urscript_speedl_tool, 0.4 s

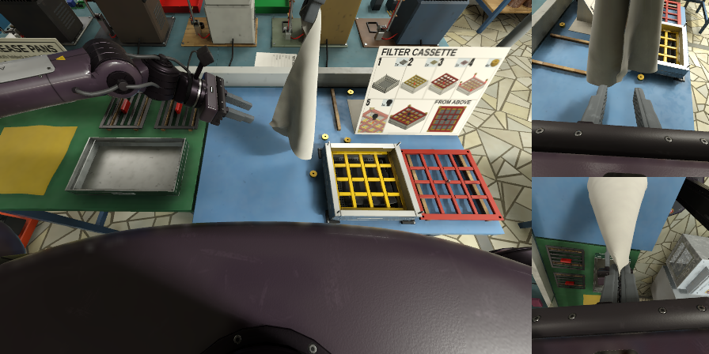R 71 181 384, -32 94 -9, 25 -1 -97, 2. L -48 400 372, 81 58 12, 15 0 -99, 34. Base. Camera 668, 0 91 42, 100 0 0

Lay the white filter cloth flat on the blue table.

speedl(in_tool([-0.005, -0.006, 0.000, -0.28, -0.03, -0.82]), a=5) # right
rq_move(255) # right
speedl(in_tool([0.001, 0.002, 0.028, 0.00, 0.00, 0.00]), a=5) # left
rq_move(176) # left
set_base([0.000, 0.000, 0.000])
